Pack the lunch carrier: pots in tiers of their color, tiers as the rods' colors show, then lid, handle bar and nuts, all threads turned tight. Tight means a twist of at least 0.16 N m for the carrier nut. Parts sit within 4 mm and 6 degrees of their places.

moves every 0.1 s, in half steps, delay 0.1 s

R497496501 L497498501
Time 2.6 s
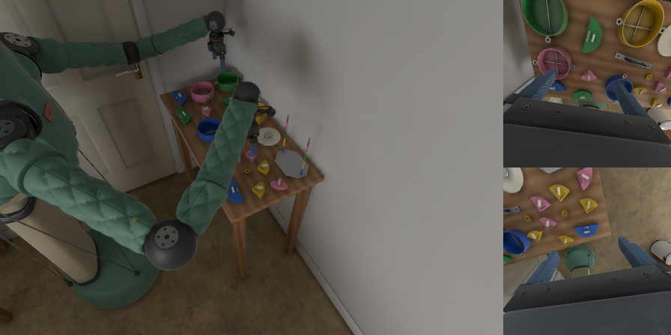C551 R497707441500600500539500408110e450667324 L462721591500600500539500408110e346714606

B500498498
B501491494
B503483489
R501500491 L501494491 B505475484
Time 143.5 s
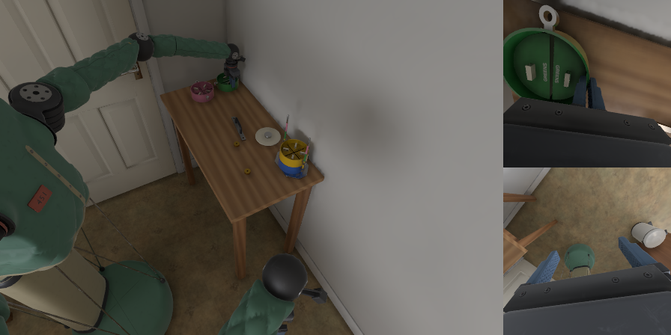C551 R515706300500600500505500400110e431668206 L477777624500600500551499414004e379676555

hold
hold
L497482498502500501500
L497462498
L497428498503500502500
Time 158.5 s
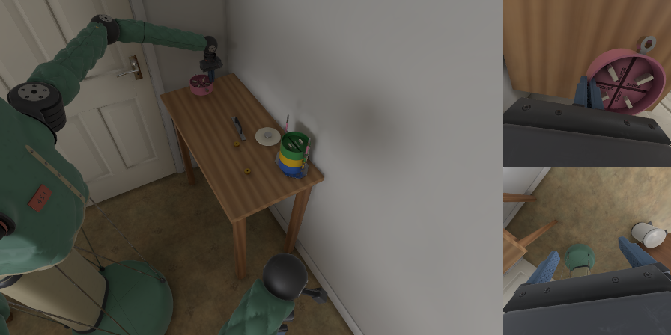C551 R515706300500600500505500400110e431668206 L447762620497600499413497451003e344662563

L504374481495456504500
L510374475496448502500
L512378468498444503500
L515382458499444502500
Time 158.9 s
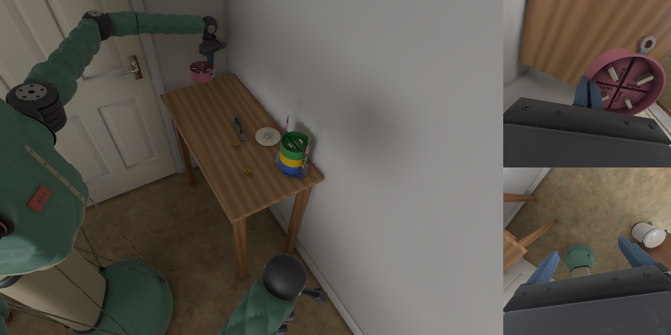C551 R515707300500600500505500400110e431668206 L449735616496600496435495425003e338658564

L521392443499444502500
L528404428497444501500
L536424410497446501500
L541448397499446502500
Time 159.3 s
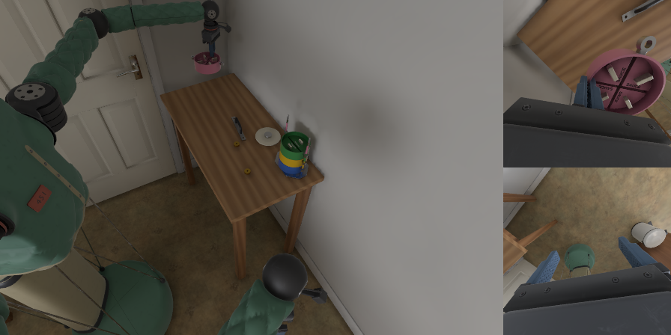C551 R515706300500600500505500400110e431668206 L454714603498600495472494404003e335656564

L544472392499446502500
L549486387498444499500
L550494386498444499500
L550496386497446501500
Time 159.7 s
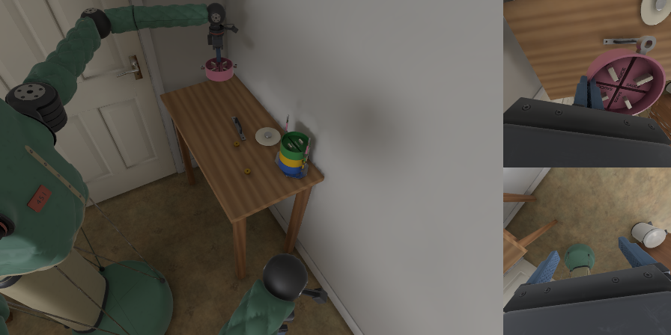C551 R515707300500600500505500400110e431668206 L465710580500600495514495401003e337656564

Re511504509 L549496387496446500500e557502498
L551494388497446498500e559500497
L557492390498446499500e569502496
L558496392497446501500e577504494
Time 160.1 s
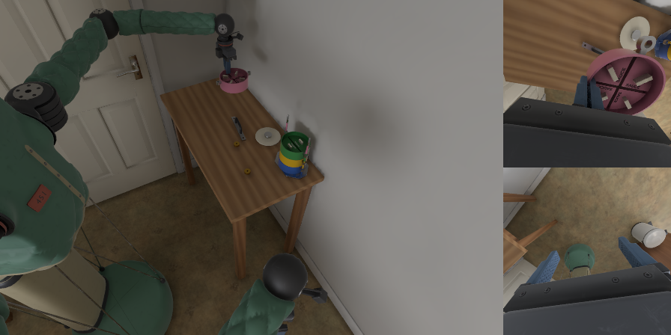C551 R515706300500600500505500400110e431668206 L476710556502600495554495416003e346656563

L558494395498446499500e581504492
L561494394498444499500e589504487
L566492395498444499500e597500484
L565494399498446499500e598500478
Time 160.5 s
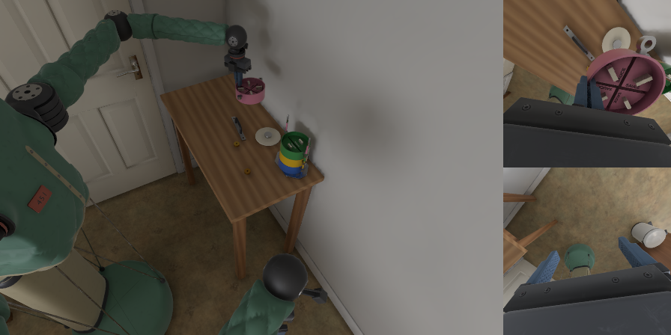C551 R515707300500600500505500400110e431668206 L490710533504600497583495445003e361657561

L570492399499444497500e602502471
L569494404499446497500e602502467
L571492405499446497500e605504462
L573494406499444497500e610502457
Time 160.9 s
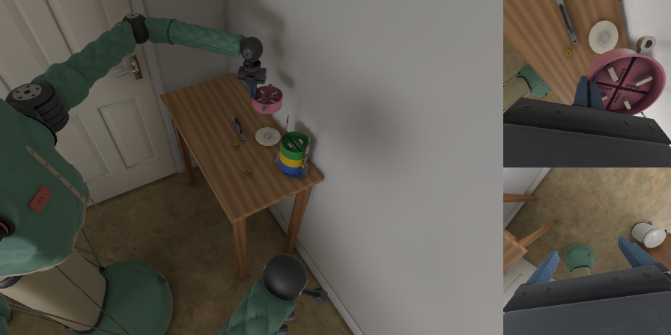C551 R515706300500600500505500400110e431668206 L506710512504600499599495484003e380656556

L573494406499446497500e610502450
L574492404499446497500e612500442
L574494404499446497500e609502439
L572494408499452497500e608504433
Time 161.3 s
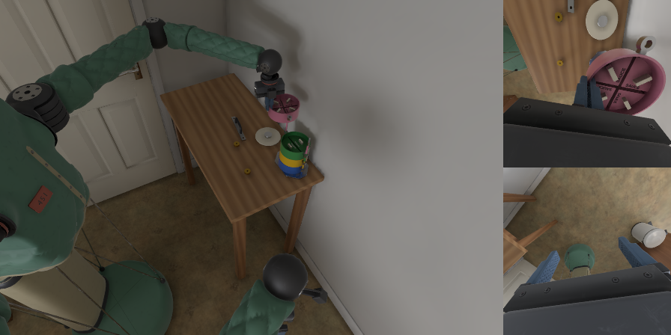C551 R515707300500600500505500400110e431668206 L523710491505600501596495526003e401656547

L561496422501466498500e592506437
L548498437501480498500e576506445
L530500457
L516502477500498496500
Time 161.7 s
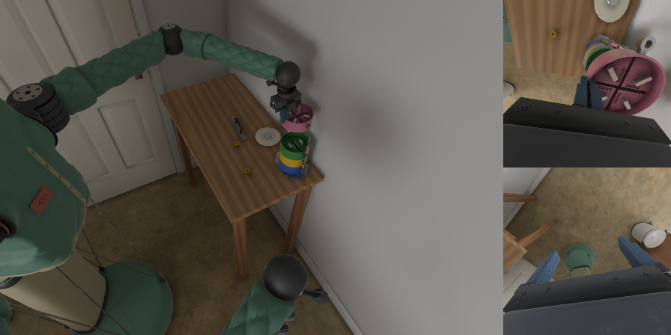C551 R516707300500600500505500400110e431668206 L536711475504600502588496547003e419656535

L505500491
L498496499501500498500
hold
hold
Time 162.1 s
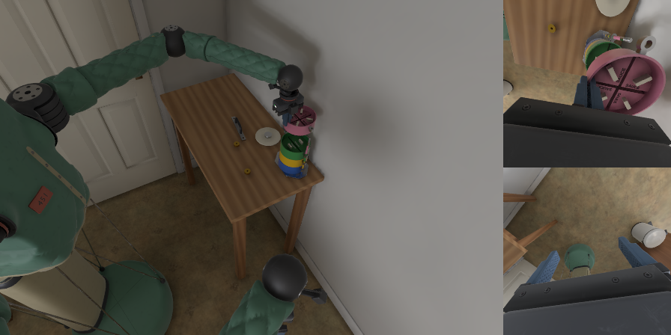C551 R515706300500600500505500400110e431668205 L537712473505600502588495547003e422657533

L500494500502500497500
hold
L497500501
L497514501502500497500
L499530502
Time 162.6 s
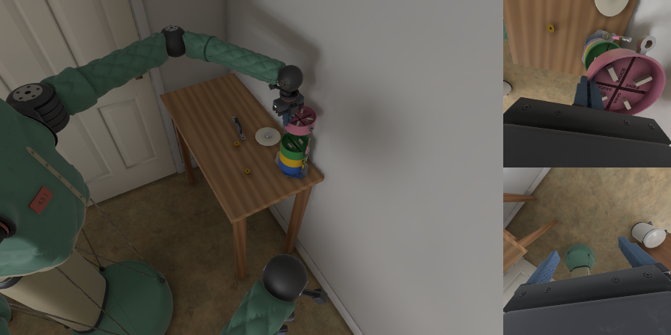C551 R515707300500600500505500400110e431668206 L537712473505600502588494547003e422657533

L501542503
L501540503
L499528502
L498516499e518510485
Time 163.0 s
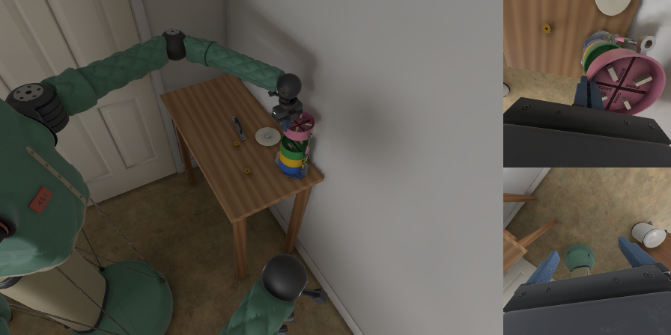C551 R515707300500600500505500400110e431668206 L538721474506600503588494547003e422661533

L497510498e518508485
L497508498e518510485
L496512500e521510484
L497510501
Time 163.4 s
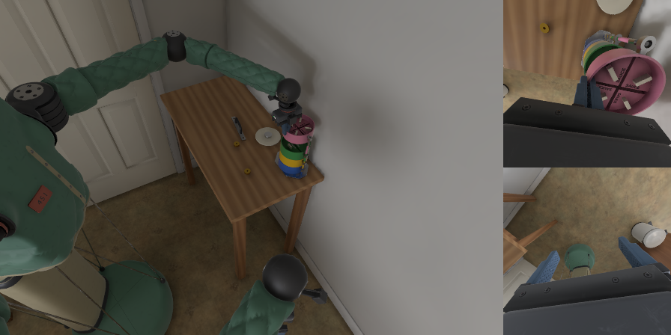C551 R515707300500600500505500400110e431667206 L538726474506600503588494547003e422662533

L498510499500500500500
L498510499
L498512499
L497516501500500500500
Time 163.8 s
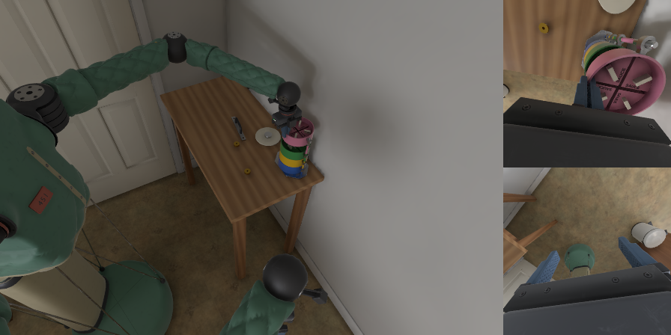C551 R515707300500600500505500400110e431668206 L538730474505600502588495547003e422663533

L497526501499500502500
L498530499499500502500
L498524499499500502500
L498512499
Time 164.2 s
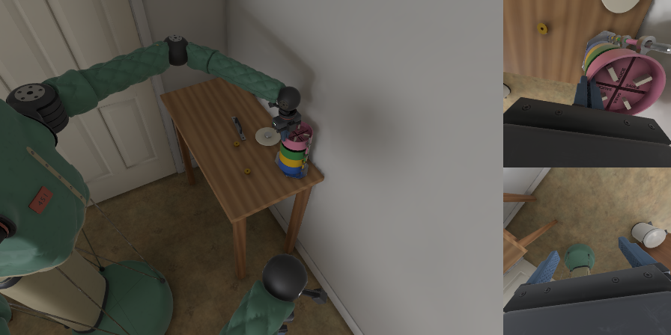C551 R515707300500600500505500400110e431668206 L538736474503600501588497547003e423666532

hold
hold
L498498499500500500517
hold
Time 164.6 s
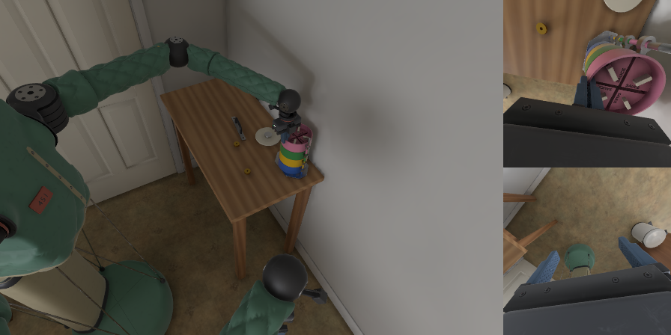C551 R515707300500600500505500400110e431668206 L538738474502600501588498547003e423667531

hold
hold
L497496501
L496484500
